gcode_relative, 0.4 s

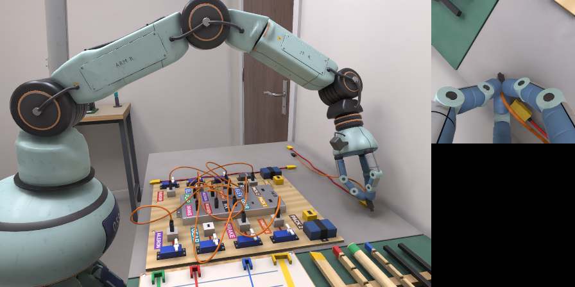R 641 -166 50, 5 -48 -88, -9 87 -48, 1, tips 0 -10 147, 7 3 147, -7 2 147. Base. Camera 227 -670 367, 15 94 -31, 99 -17 -4

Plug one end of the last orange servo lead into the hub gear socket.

G91 G1 X-38.4 Y10.7 Z68.3 A7.0 B-7.8 C-18.9 S0.2
